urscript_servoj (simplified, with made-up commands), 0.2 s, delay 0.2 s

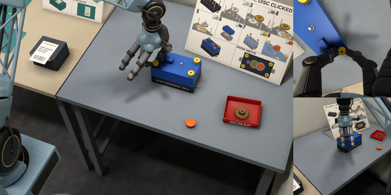R joints -10 43 -43 103 38 49 164, 681 -236 119, 0 0 -100, -82 57 0, 19, tips 0 -23 176, 30 126 156, 0 20 178, -30 126 155. Torso joints 485. Base. Camera -259 -683 1291, 52 28 -80, 39 -92 -6
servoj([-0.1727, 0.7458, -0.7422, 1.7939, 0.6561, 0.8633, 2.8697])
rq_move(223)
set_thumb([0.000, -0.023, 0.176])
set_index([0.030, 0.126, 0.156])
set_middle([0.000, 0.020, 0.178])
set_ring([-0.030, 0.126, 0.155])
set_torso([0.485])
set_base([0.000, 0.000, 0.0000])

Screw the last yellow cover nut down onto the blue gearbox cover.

servoj([-0.1768, 0.7479, -0.7491, 1.7944, 0.6612, 0.8673, 2.7046])
rq_move(219)
set_index([0.030, 0.127, 0.155])
set_middle([0.000, 0.021, 0.178])
